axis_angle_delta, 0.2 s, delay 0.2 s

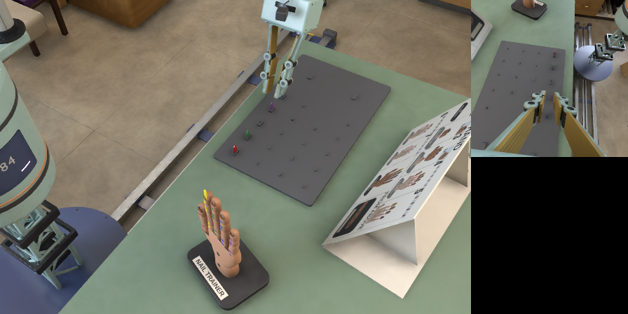R 506 545 89, 0 -38 -93, -100 1 0, 22. Base. Camera 972 -275 968, -37 51 -78, 84 55 -5

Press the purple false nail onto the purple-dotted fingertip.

position: 0.0 -0.4 -0.8; rotation: 0.95 -0.17 0.26 0.2; gripper: 1.4
base: 0.0 0.0 0.0
